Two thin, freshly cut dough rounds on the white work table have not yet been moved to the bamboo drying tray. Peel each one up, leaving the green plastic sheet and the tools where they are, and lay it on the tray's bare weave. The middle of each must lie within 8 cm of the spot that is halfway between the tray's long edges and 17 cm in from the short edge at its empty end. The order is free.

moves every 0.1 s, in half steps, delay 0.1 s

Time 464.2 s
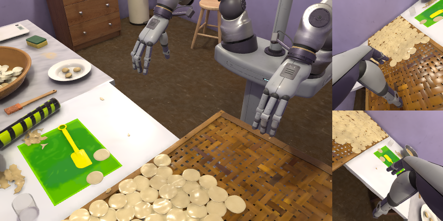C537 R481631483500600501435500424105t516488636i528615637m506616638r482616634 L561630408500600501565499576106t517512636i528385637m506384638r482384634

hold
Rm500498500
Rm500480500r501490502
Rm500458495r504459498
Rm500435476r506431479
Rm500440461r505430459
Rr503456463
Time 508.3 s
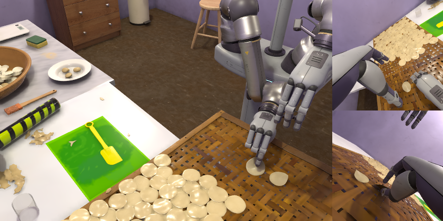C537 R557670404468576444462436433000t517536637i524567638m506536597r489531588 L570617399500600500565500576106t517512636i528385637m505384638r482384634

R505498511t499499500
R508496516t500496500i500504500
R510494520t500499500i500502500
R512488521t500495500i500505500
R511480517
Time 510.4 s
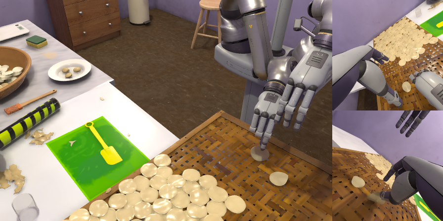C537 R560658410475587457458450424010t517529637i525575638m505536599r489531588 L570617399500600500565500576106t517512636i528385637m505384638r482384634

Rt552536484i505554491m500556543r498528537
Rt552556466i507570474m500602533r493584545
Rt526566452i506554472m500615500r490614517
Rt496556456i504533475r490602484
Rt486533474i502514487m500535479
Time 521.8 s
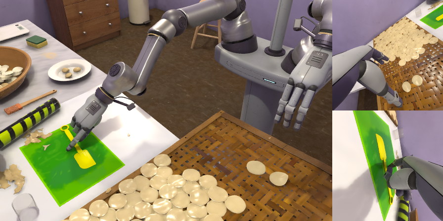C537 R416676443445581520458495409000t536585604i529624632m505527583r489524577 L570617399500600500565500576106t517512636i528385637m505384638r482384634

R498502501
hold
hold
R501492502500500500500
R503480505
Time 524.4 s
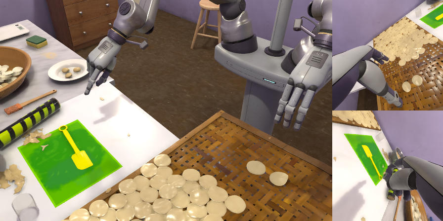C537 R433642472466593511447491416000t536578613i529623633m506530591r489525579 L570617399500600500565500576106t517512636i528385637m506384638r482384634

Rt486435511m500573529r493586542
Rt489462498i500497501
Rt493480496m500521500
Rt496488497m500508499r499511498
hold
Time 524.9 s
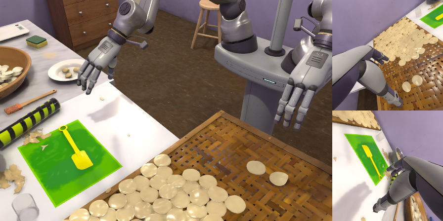C537 R433642472466593511447491416105t518492637i528615637m506613638r483613635 L570617399500600500565500576106t517512636i528385637m506384638r482384634

Rt499497499
hold
hold
hold
hold
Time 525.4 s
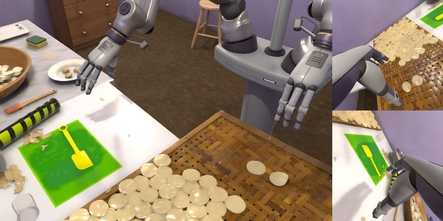C537 R433642472466593511447491416105t517488636i528615637m506615638r482616634 L570617399500600500565500576106t517512636i528385637m506384638r482384634

hold
hold
hold
hold
hold
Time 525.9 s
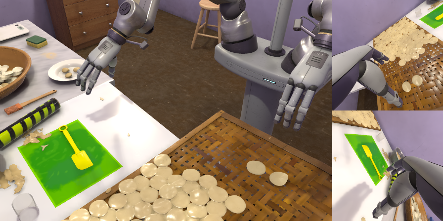C537 R433642472466593511447491416105t517487636i528615637m505615638r482616634 L570617399500600500565500576106t517512636i528385637m506384638r482384634

done
